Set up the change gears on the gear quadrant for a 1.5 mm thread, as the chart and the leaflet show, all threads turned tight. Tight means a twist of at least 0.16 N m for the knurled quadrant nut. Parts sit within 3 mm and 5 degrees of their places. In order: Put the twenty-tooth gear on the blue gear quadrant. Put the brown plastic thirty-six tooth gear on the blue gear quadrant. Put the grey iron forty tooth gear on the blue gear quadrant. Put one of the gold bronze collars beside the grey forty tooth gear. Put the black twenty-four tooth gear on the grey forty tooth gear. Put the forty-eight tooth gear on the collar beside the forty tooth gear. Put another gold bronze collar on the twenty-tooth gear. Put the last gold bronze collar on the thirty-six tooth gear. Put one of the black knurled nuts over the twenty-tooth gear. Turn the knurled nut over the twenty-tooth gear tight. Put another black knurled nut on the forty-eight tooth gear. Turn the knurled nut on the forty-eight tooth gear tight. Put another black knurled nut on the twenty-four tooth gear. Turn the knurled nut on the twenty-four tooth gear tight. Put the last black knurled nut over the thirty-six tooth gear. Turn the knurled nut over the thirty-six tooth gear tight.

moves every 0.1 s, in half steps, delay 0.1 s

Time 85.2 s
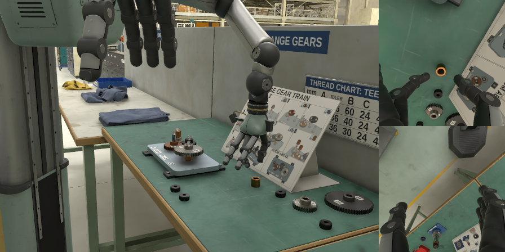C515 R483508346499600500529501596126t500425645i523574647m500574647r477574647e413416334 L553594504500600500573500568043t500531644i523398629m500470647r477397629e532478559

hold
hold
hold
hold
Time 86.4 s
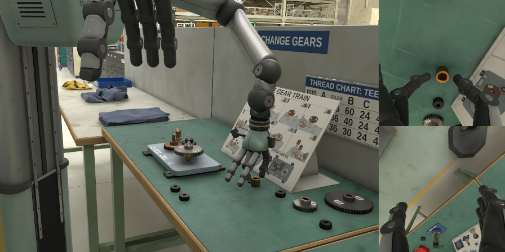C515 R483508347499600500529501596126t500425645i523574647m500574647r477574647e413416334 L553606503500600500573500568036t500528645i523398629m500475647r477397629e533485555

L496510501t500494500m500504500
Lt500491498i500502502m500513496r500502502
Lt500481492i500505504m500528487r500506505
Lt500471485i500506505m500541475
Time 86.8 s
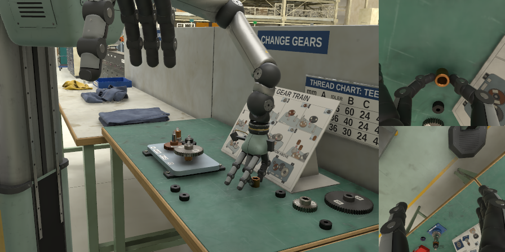C515 R483508347499600500529501596126t500425645i523574647m500574647r477574647e413416334 L553607503500600500573500568021t500521645i523399631m500483646r477399631e533486555

Lt500469484i500506505m500542473r500506505
L499496503t500469484i500506505m500543472r500506505
L494482507i500507505r500506505
L486466514500502500500i500507505r500507505
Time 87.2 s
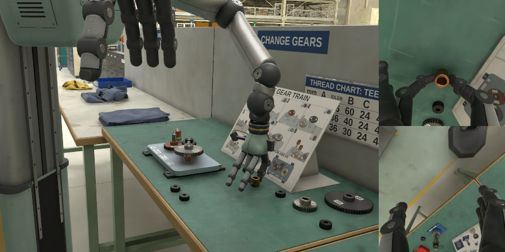C515 R483508347499600500529500596126t500425645i523574647m500574647r477574647e413416334 L553606504500600500573500568019t500519644i523407637m500483645r477406637e532485556

L471456529500504500500i500507504e489470537
L453454549500506500500i500507504e477462556
L436448567500510500500i500507504r500503502
L424446578500512500500t500471485i500507504r500503502
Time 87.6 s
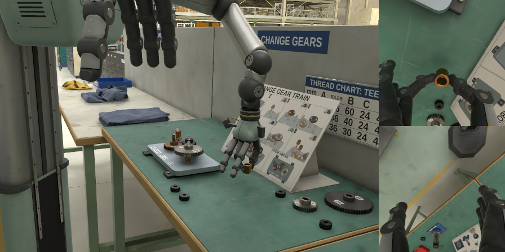C515 R483508346499600500529500596126t500425645i523574647m500574647r477574647e413416334 L544596513501600500576499565019t500519644i523415642m500483645r477412640e527477569

L416446586501512502500
L414448586501512502500
L415450588501512502500
L413452589500512500500
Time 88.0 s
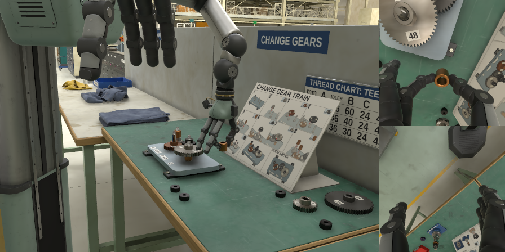C515 R483508347499600500529500596126t500425645i523574647m500574647r477574647e413416334 L526584532500600500582499557019t500519644i523420644m500483645r477414642e507471590

L412456587500514500500
L410458588499514503500
L413464589501512502500e334486549
L413472589500512500500e323486530
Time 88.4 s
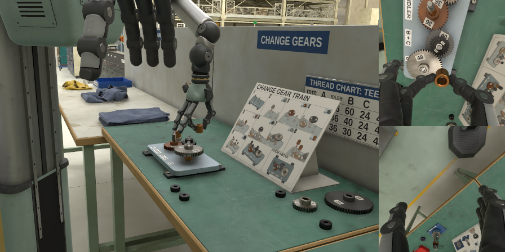C515 R483508347499600500529501596126t500425645i523574647m500574647r477574647e413416334 L507575552500600500587500548019t500519644i523420644m500483645r477414642e473466605

L418484580500512500500
L428496572500510500500
L448514553501508502500
L463528536e457498496
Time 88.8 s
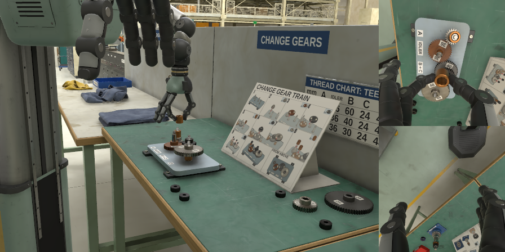C515 R483508347499600500529500596126t500425645i523574647m500574647r477574647e414416334 L491576568500600500591500541019t500519644i523420644m500483645r477414642e445462606

L481526518502502499500
L493520509
hold
L498500501500500500500
